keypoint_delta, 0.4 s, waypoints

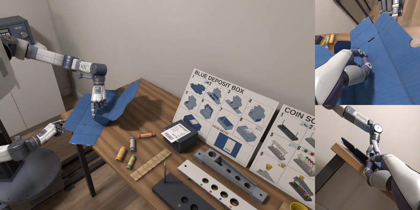R -484 795 870, 55 64 53, 37 -76 54, 0, tips 33 78 95, 29 105 123, 5 40 64, -10 38 59, -22 37 54. L -335 758 1015, 0 100 3, -4 -3 100, 0, tips 33 -78 94, 26 -109 122, 5 -40 64, -10 -38 59, -22 -38 55. Base. Camera 1553, 0 58 81, 100 0 0

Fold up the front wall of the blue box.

R548441529486528464488534470t500500499i499508496m500500500r501500501l500500500 L499508497499499507499500507t500500500i502501500m500500500r500500500l500500500 B500500500
